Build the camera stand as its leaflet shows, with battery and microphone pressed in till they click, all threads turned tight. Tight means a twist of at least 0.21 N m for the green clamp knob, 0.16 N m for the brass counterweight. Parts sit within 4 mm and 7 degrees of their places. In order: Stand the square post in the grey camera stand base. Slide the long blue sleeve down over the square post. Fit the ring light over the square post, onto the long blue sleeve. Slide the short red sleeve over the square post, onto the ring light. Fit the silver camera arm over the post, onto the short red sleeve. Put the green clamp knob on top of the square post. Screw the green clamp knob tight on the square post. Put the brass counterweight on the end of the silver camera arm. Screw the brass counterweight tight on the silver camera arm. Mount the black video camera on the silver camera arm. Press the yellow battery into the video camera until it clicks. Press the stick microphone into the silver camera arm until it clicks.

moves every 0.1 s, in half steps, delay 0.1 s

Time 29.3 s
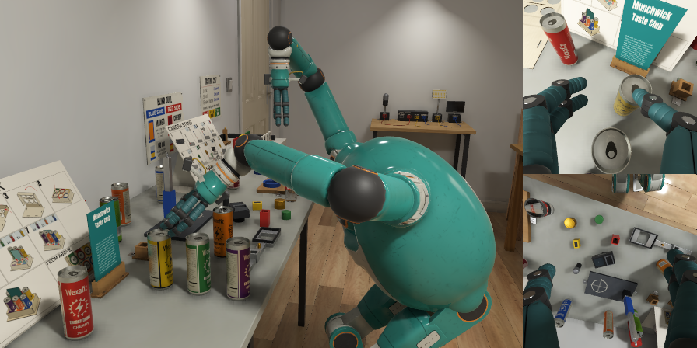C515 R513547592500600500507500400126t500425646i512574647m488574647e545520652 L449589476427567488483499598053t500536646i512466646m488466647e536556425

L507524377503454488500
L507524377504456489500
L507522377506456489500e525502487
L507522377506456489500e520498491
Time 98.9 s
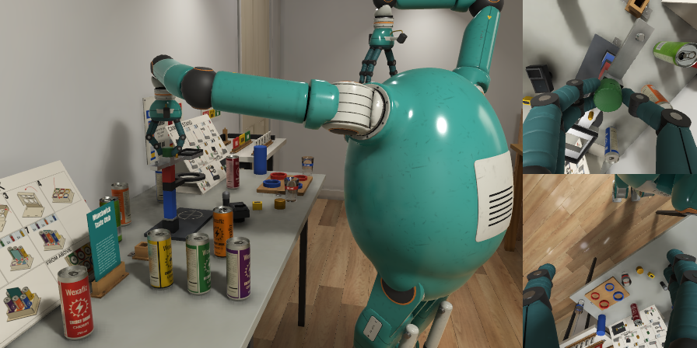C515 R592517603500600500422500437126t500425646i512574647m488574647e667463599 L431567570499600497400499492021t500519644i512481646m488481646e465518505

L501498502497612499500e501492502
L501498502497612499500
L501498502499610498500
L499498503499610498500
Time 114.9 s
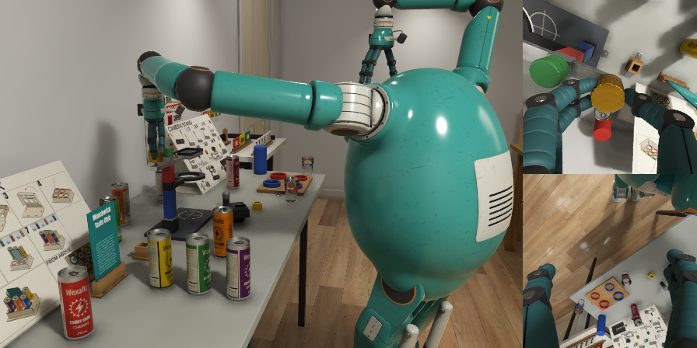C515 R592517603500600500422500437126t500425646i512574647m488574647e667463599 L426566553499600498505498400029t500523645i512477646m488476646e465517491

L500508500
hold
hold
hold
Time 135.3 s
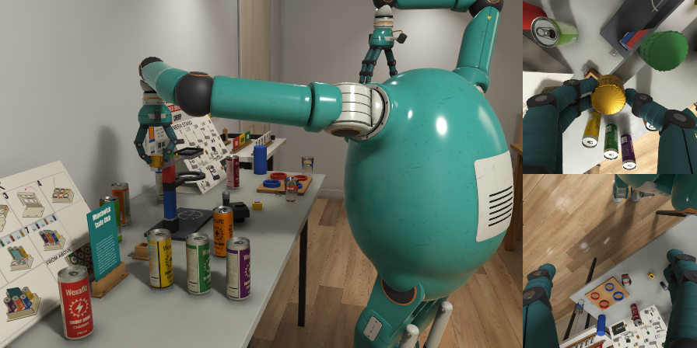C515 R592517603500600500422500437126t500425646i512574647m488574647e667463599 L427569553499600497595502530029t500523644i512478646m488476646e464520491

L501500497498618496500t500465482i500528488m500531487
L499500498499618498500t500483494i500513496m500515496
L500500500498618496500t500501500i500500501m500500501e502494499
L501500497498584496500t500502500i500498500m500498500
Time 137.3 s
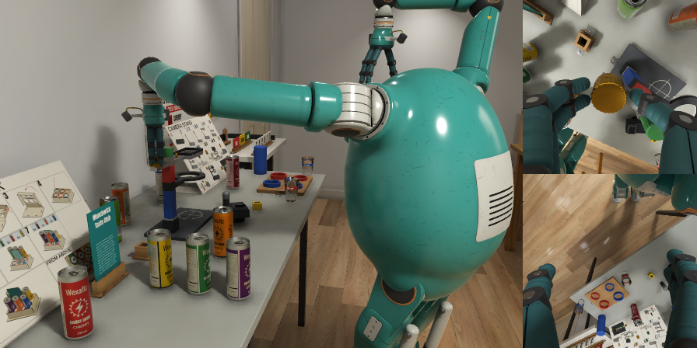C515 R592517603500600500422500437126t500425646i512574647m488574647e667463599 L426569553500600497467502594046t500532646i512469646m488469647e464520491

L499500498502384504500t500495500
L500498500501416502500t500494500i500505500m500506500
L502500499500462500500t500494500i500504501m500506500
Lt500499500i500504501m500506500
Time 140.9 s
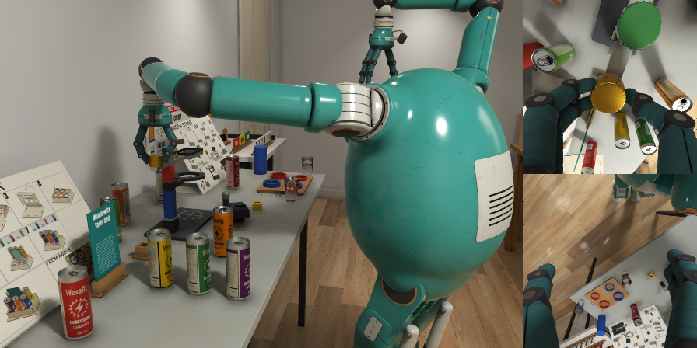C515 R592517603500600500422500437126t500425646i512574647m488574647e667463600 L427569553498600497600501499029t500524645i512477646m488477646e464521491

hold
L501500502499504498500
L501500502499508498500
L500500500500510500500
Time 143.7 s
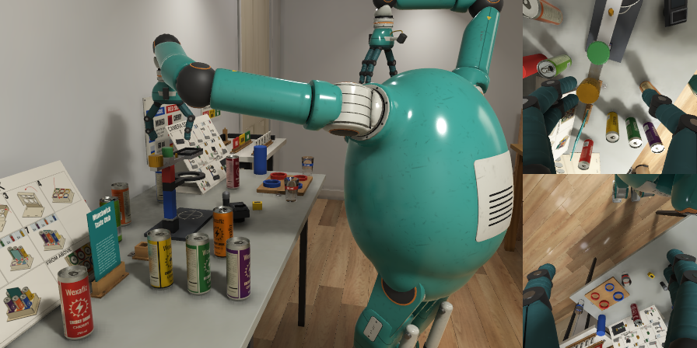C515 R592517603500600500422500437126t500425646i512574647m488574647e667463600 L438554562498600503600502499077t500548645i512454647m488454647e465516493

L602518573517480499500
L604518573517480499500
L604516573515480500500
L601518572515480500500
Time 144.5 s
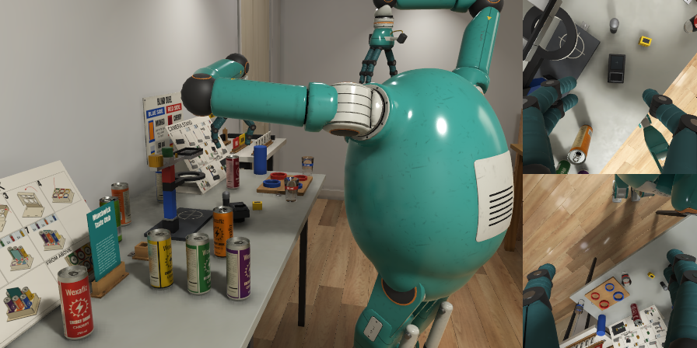C515 R592517603500600500422500437126t500425646i512574647m488574647e667463600 L479567592493597523596500527077t500548645i512454647m488453647e465522506

L512624508
L503624501
L499614503
L498598505
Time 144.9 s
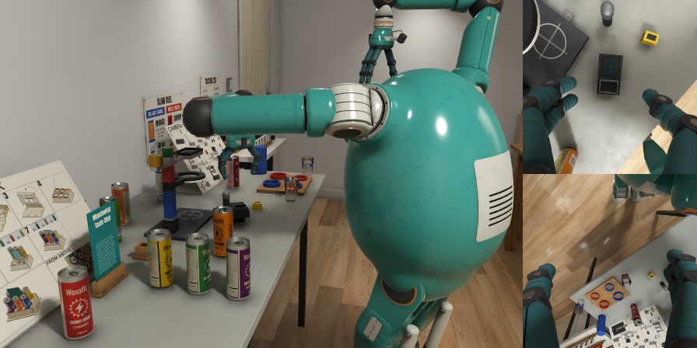C515 R592517603500600500422500437126t500425646i512574647m488574647e667463600 L482593594493597524596500529077t500548645i512454647m488453647e465534508

L498572505
L497550503
L499524503
hold
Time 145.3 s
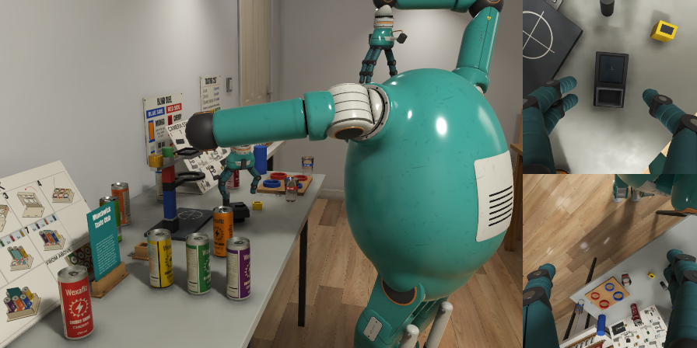C515 R592517603500600500422500437126t500425646i512574647m488574647e667463600 L482607595493597524596500529077t500548645i512454647m488453647e466543509

L500500500
hold
L500504500t500495500i500504500m500504500
L499518503500502500500t500494500i500505500m500505500
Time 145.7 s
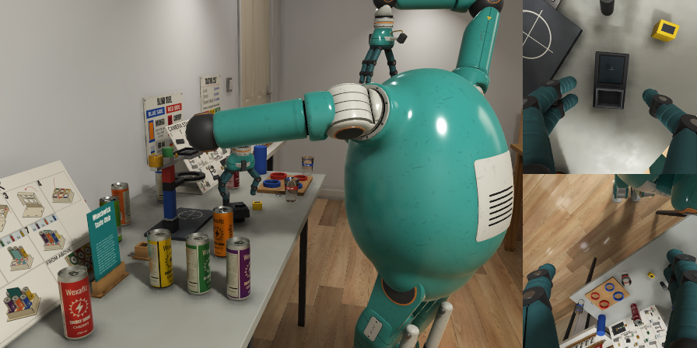C515 R592517603500600500422500437126t500425646i512574647m488574647e667463600 L482608595493597525596500529077t500548645i512454647m488453647e466544509

L499536507500504500500
L500546509t500499500i500501500m500501500
L499548507501502502500t500491499i500507499m500507499
L498540505t500497500i500503500m500503500
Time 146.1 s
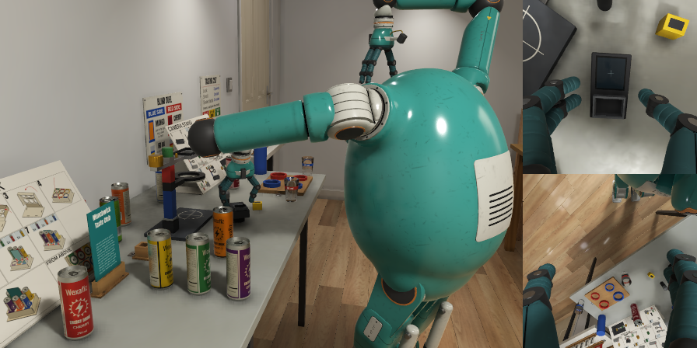C515 R592517603500600500422500437126t500425646i512574647m488574647e667463600 L482615596493597525596500527068t500543645i512458647m488458647e467547510

L500530504t500495500i500505500m500505500
L499518503t500496500i500505500m500505500
Lt500495500m500505500
Lt500495500i500505500m500505500
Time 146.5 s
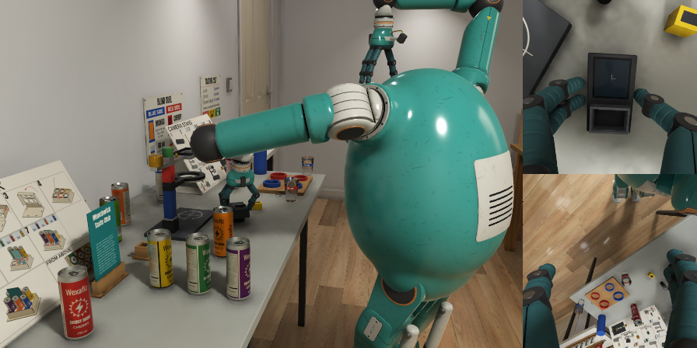C515 R592517603500600500422500437126t500425646i512574647m488574647e667463600 L481621597493597525596500527055t500536645i512464647m488464646e468551511

Lt500496500i500505500m500505500
Lt500501500i500505500m500505500
Lt500494499i500505499m500505499
Lt500476493i500516496m500516496
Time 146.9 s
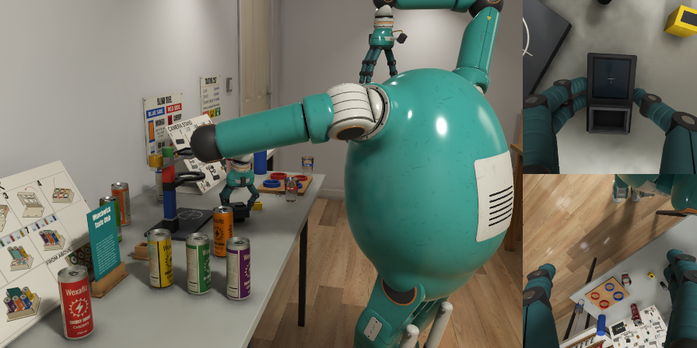C515 R592517603500600500422500437126t500425646i512574647m488574647e667463600 L481621597493597525596500527050t500535645i512468647m488468647e468551511

Lt500461484i500527491m500527491
Lt500459481i500531489m500531489
Lt500459480i500533488m500533488
L501498502t500460481
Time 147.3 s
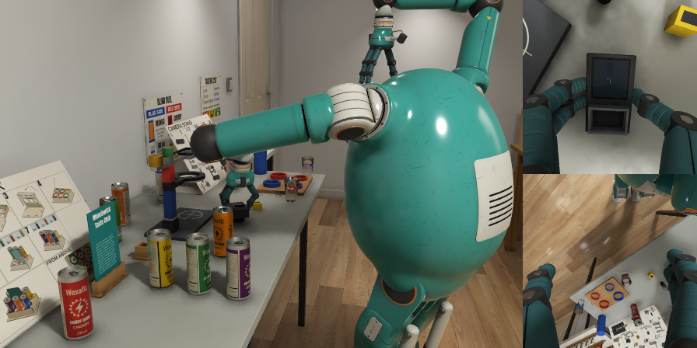C515 R592517603500600500422500437126t500425646i512574647m488574647e667463600 L481621597493597525596500527045t500531644i512469646m488468646e468551511

L501496502
hold
hold
hold
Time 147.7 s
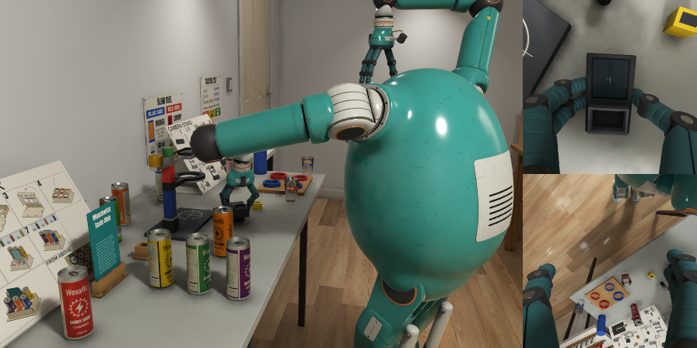C515 R592517603500600500422500437126t500425646i512574647m488574647e667463600 L481621597493597525596500527045t500531644i512469646m488468646e468551511

L500472500
L500442500
L500414500
L501400497
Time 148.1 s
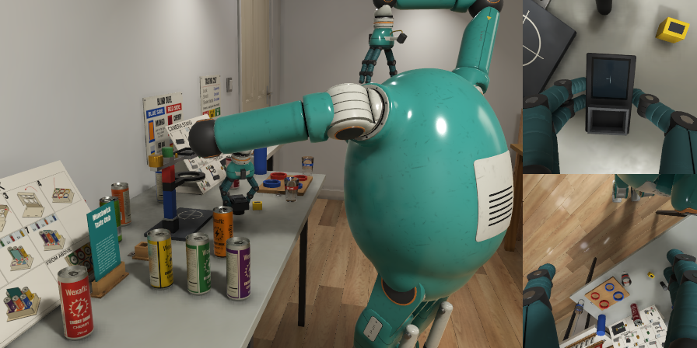C515 R592517603500600500422500437126t500425646i512574647m488574647e667463600 L481613597493597525596500527045t500531644i512469646m488468646e467548511

L500382500
L500374500
L500370500
L500370500e500430504
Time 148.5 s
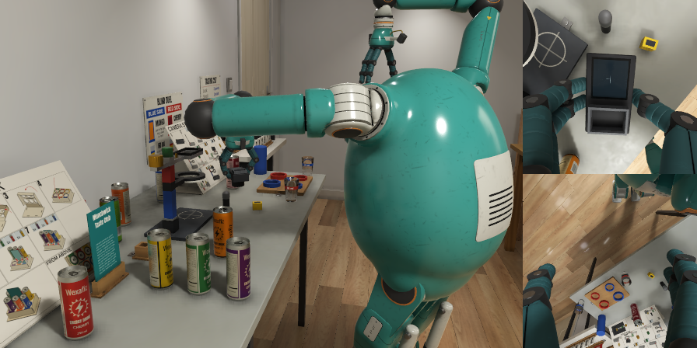C515 R592517603500600500422500437126t500425646i512574647m488574647e667463600 L481587597493596525596500527045t500531644i512469646m488468646e465536511

L500368500
L496370500499502498500
L471386499499510498500
L441404500500518500500
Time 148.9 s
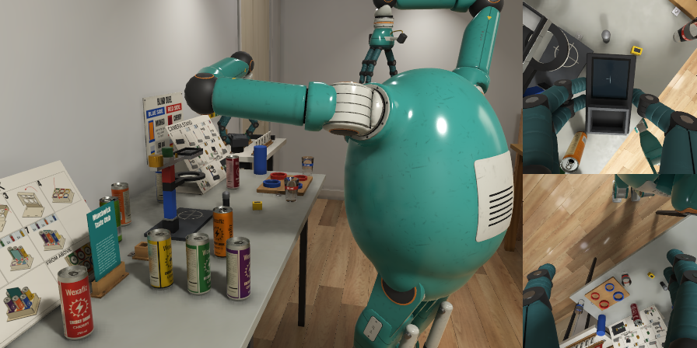C515 R592517603500600500422500437126t500425646i512574647m488574647e667463599 L480560597494597525597500525045t500531644i512469646m488469646e466522512

L406450500498530501500
L382494499498538501500
L371522499498540501500
L374526501499540503500
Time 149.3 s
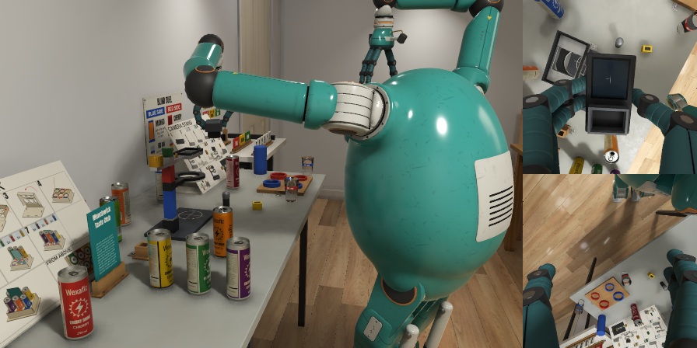C515 R592517603500600500422500437126t500425646i512574647m488574647e667463599 L459552597500597525600499503045t500531644i512469646m488468646e466518512

L384526500499538503500
L398522501499534503500
L424516500499526503500
L448512501499516503500
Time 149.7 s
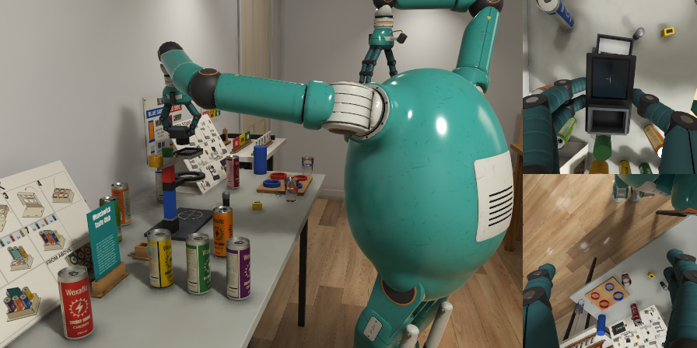C515 R592517603500600501422500437126t500425646i512574647m488574647e667463600 L436557597507597523597499477045t500531644i512469646m488468646e468519519

L474506500499508503500
hold
hold
hold
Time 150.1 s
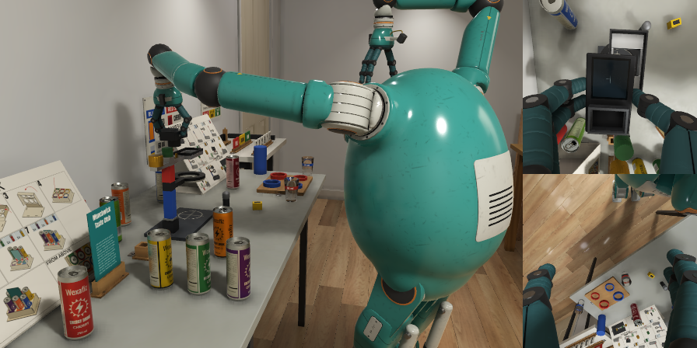C515 R592517603500600500422500437126t500425646i512574647m488574647e667463599 L431558597507597522596499471045t500531644i512469646m488468646e470519525

hold
L500500500
L500500500
L500500500
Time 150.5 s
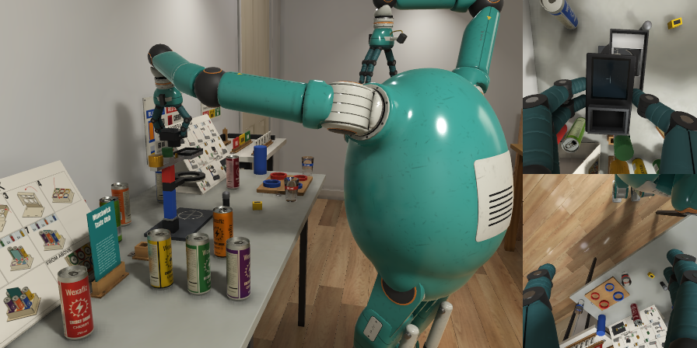C515 R592517603500600500422500437126t500425646i512574647m488574647e667463599 L431558597507597522596500471045t500531644i512469646m488468646e470519525

hold
hold
L519504514
L539510529501500502500
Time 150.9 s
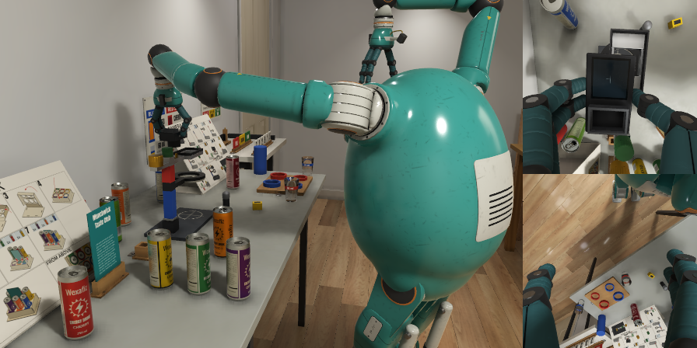C515 R592517603500600500422500437126t500425646i512574647m488574647e667463599 L432559597507597522596500472045t500531644i512469646m488468646e470519525

L546516536501498502500
L543520534501498502500
L528530520
L509538507
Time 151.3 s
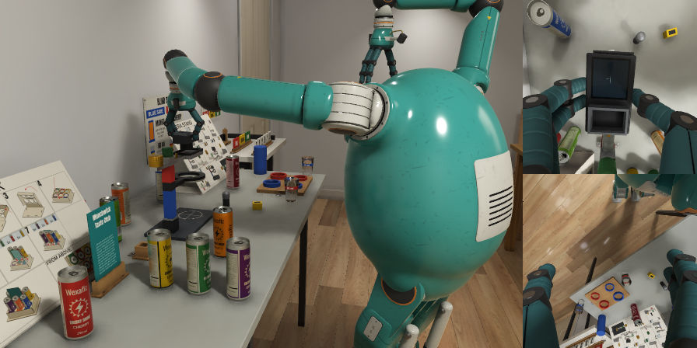C515 R592517603500600500422500437126t500425646i512574647m488574647e667463599 L441563604505597523596501472045t500531644i512469646m488469646e470521525

L500534500
L500526500
L502520499
L502516499
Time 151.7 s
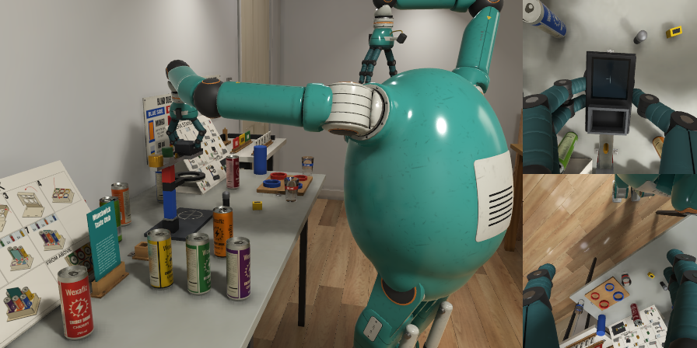C515 R591517603500600500422500437126t500425646i512574647m488574647e667463599 L441570604505597523596501472045t500531644i512469646m488468646e469525525

L499512498
hold
hold
hold
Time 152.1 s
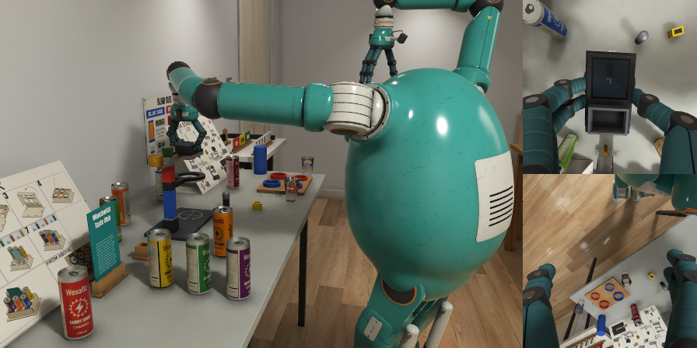C515 R592517603500600500422500437126t500425646i512574647m488574647e667463599 L441570605504597523596502472045t500531644i512469646m488469646e469526524

L499506498t500478494i500518496m500518496
L499502498t500499500i500501500m500500501
Lt500501500i500499500m500499500
Lt500502500i500497500m500497500
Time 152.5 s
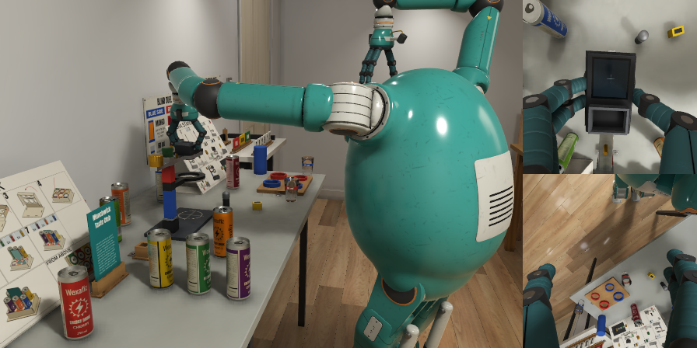C515 R592517603500600500422500437126t500425646i512574647m488574647e667463600 L441570605505597523596502472048t500533645i512468647m488467646e469526524

Lt500503500i500497500m500497500
L501498497t500508500i500492500m500492500
Lt500509500m500491500
Lm500494500
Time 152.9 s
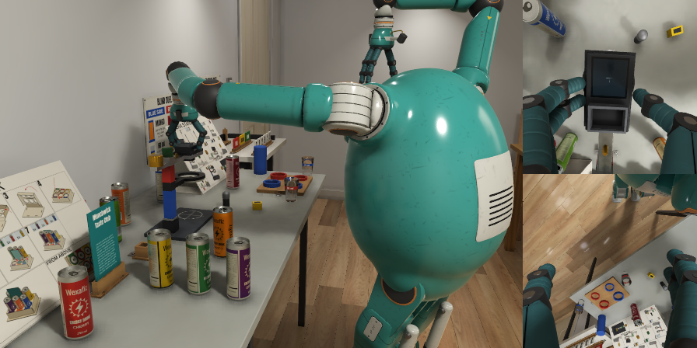C515 R592517603500600500422500437126t500425646i512574647m488574647e667463600 L441570604505597523596501472059t500538645i512462647m488462646e469526524

hold
L500492500
L498468496
L500444496500498500500t500495500i500505500m500505500
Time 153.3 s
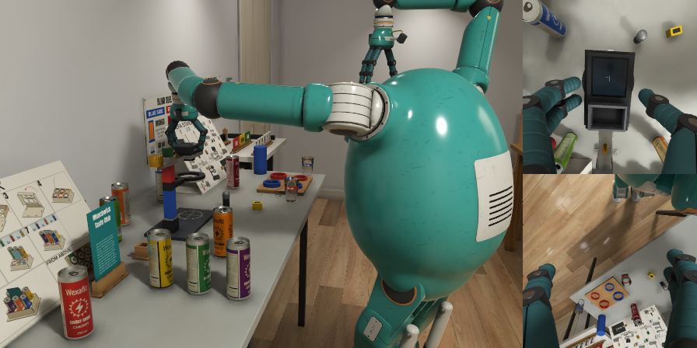C515 R592517603500600500422500437126t500425646i512574647m488574647e667463600 L441569604506597523596501472067t500543645i512459647m488458646e469526524

L504430494500494500500
L522440501498480501500t500495500i500505500m500505500
L553468516497452499500t500495500i500505500m500505500
L578498529495430498500i500505500m500505500
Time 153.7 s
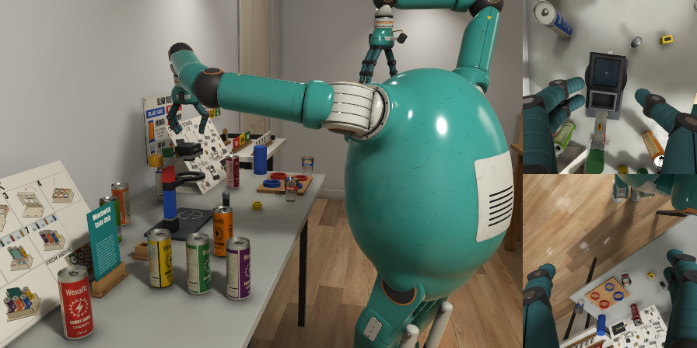C515 R592517603500600500422500437126t500425646i512574647m488574647e667463599 L444556604503597523599501483058t500538645i512463647m488463646e470519524

L591514534495418498500t500499500i500501500m500501500
L596518539497412497500t500491499i500507499m500507499
L598520540498408494500t500499500i500501500m500501500
L600520539498406494500t500489498i500509498m500509499
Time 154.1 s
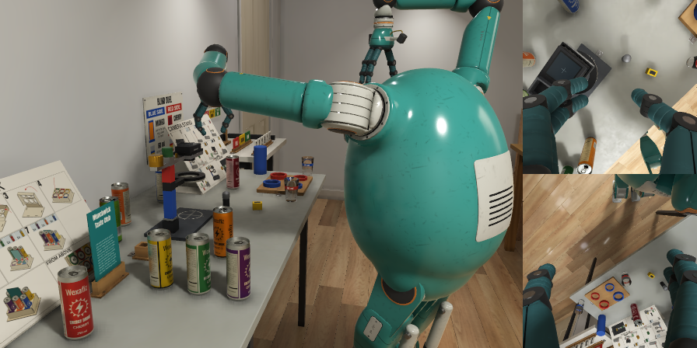C515 R592517603500600500422500437126t500425646i512574647m488574647e667463600 L463559612491598518590500543047t500532645i512468646m488468646e471519528

L603520540498404494500t500502501i500499501m500499501
L606520543498400494500m500499501
L604532544498402494500i500496501
L596554541498408494500
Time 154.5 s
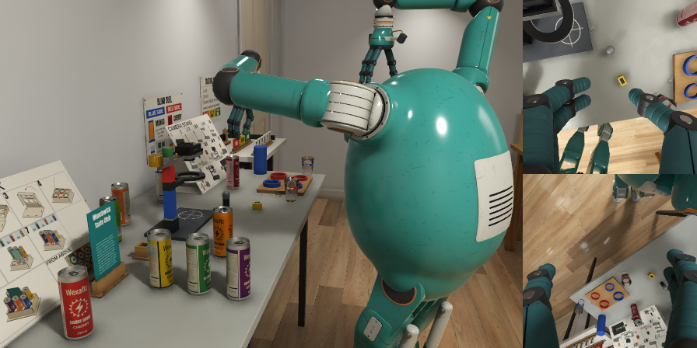C515 R592517603500600501422501437126t500425646i512574647m488574647e667463599 L486563620485599507540499592046t500532645i512469647m488469647e479519542

L575580531500428496500
L542604517501456497500
L516618506499480498500
L503622503500494500500
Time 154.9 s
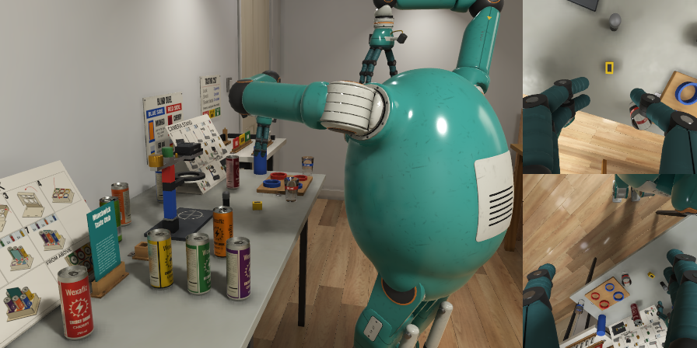C515 R592517603500600500422500437126t500425646i512574647m488574647e667463599 L499582626486599500497500600048t500533646i512468647m488468647e489527554

L501616502
L498604501
L496582500
L496560500
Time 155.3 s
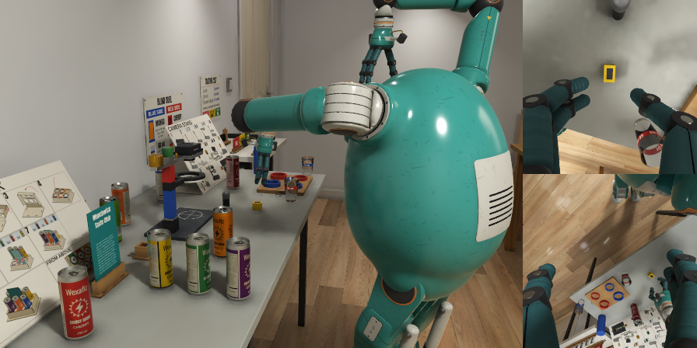C515 R592517603500600500422500437126t500425646i512574647m488574647e667463599 L499606626486599499496500600048t500533646i512468647m488468647e490540554

L497536499
L500514500
hold
hold
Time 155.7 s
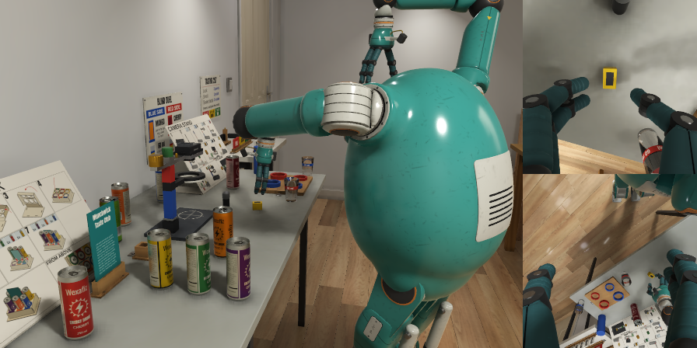C515 R592517603500600500422500437126t500425646i512574647m488574647e667463599 L499612626486599500496500600048t500533646i512468647m488468647e491544554

hold
L496520500t500496500i500504500m500505500
L493540499t500495500i500505500
L493550499t500495500i500505500m500505500
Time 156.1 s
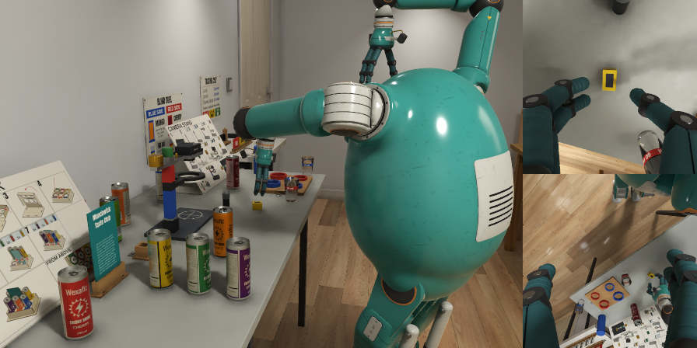C515 R592517603500600500422500437126t500425646i512574647m488574647e667463599 L498615626486599499496500600044t500532646i512469647m488470647e491545554

L496548500t500495500i500505500m500506500
L496542500t500495500i500505500m500505500
L496532502500498500500t500495500i500505500m500506500
L498518501t500495500i500505500m500506500
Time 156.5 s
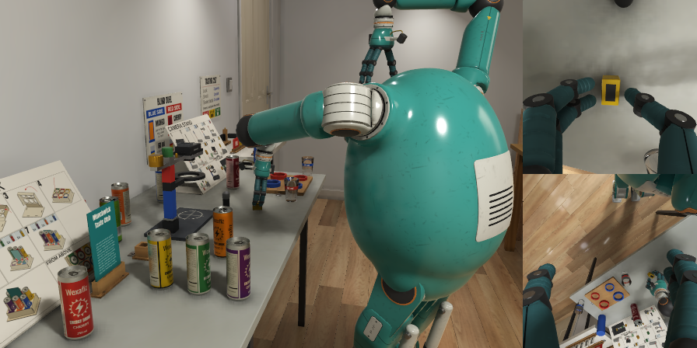C515 R592517603500600500422500437126t500425646i512574647m488574647e667463600 L497624626486599499496500600032t500525646i512475647m488477647e493550554

Lt500495500i500505500m500506500
Lt500495500i500505500m500506500
Lt500495500i500505500m500506500
Lt500495500i500505500m500506500
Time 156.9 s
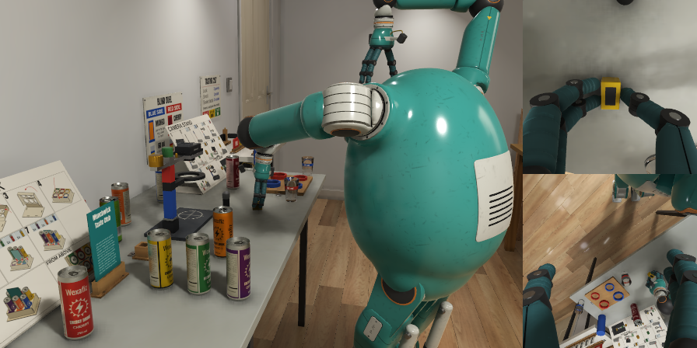C515 R592517603500600500422500437126t500425646i512574647m488574647e667463599 L497626626486599499495500600021t500520646i512481647m488483647e494551554

Lt500500499i500505500m500500499
Lt500491497i500506498m500508497
Lt500476488i500517492m500519491
L500496500t500463478i500527486m500529485
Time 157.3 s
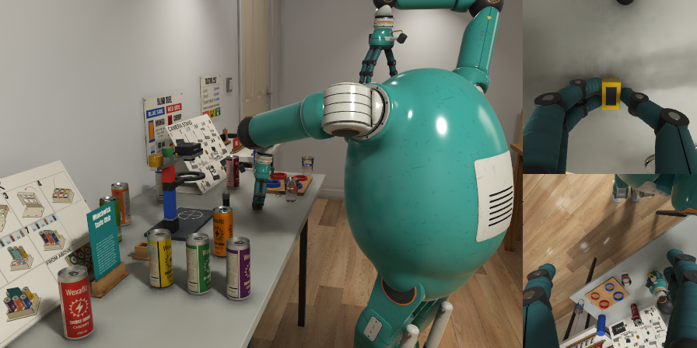C515 R592517603500600500422500437126t500425646i512574647m488574647e667463599 L497626626486599499495500600018t500519646i512484647m488484647e494551554

L500474500t500461475i500530484m500532483
L497448497500502500500t500463476
L480428489500504500500
L462416477500508500500
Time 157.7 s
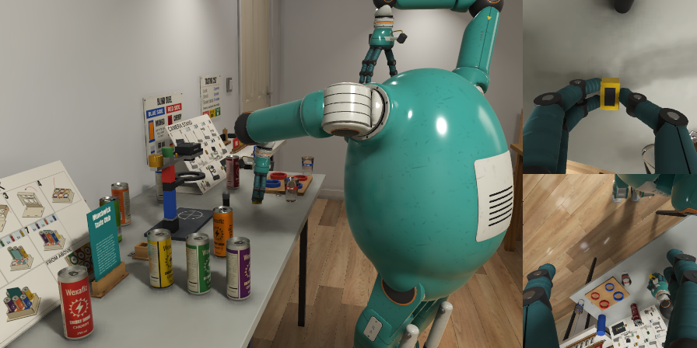C515 R592517603500600500422500437126t500425646i512574647m488574647e667463599 L496619625486599500496500600015t500517644i512484646m488485646e492548554

L446410467499510498500t500464477
L438406462497512499500
L433404457498514501500
L433402457498514501500e460454452
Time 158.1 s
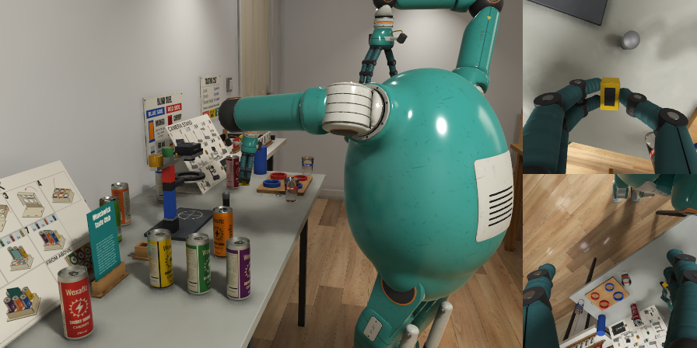C515 R592517603500600500422500437126t500425646i512574647m488574647e667463600 L484599618486599500504501600015t500516644i512484646m488485646e482538546

L433402457497514499500
L432404460497514499500
L432404460498514501500
L434404459498512501500
